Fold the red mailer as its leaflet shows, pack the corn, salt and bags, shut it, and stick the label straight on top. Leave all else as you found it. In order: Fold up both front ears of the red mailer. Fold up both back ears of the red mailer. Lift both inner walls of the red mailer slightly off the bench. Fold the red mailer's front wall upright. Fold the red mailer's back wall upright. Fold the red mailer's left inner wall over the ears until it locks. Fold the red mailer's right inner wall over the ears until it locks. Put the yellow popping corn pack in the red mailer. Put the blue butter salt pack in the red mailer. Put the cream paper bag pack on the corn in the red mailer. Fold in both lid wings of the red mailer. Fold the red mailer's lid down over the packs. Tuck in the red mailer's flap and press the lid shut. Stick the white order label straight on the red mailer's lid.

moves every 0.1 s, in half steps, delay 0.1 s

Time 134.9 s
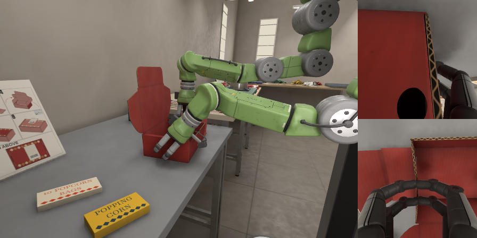C516 R509563454498600501469500405000t518493629i518505627m482507630r482495628e586505449 L488575401443580520469501405009t518512629i518488631m482489630r482512630e591531354

Lt500486491i500523484m500522484r500479485
hold
hold
hold
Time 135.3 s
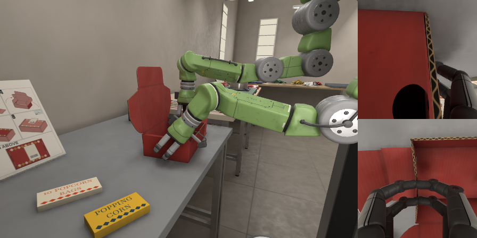C516 R509563454498600501469500405000t518493629i518505627m482507630r482495628e586505449 L488575401443580519469501405004t518511629i518491629m482491630r482511629e591531355

hold
L502544495
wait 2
Lt500490494i500515489m500516489r500484490
Lt500493496i500512492m500512492r500487492
L502548495t501495497i500509494m500510494r500490494
L502550495t501496498i500507495m500508495r500492496
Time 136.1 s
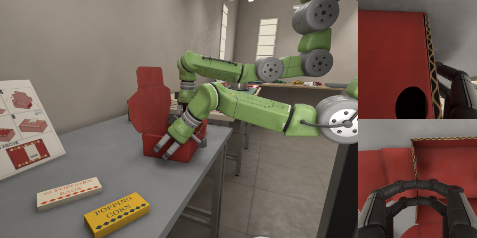C516 R509563454498600501469500405000t518493629i518505627m482507630r482495628e586505449 L488575401442580519469500405004t518511629i518491630m482491630r482511629e591531355

L502552495t500497498i500506496m500507495r500493496
L502554495t500497499i500505497m500505496r500494497
L502558495i500504498m500505497r500495498
L503560492t500498500i500503498m500504497
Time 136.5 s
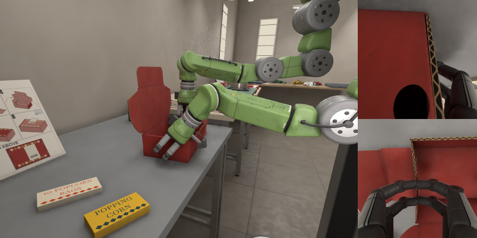C516 R509563453498600501469500405000t518493629i518505627m482507630r482495628e586505449 L488575401442579519470501405005t518512629i518491629m482491630r482512629e591531354

L503560492
Lr500496498
Lm500503498
Li500502499
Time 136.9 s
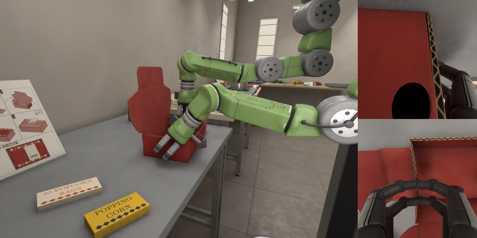C516 R509563453498600501469500405000t518493629i518505627m482507630r482495628e586505449 L488575401442579520470502405005t518513629i518491629m482491630r482512629e591531354

Lt500498500r500496499
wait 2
Rt500518487 L503550492t500493497i500508495m500509494r500489495
L503538492t500487493i500517488m500518487r500480488
L504526494t500483488i500523481m500524480r500474481
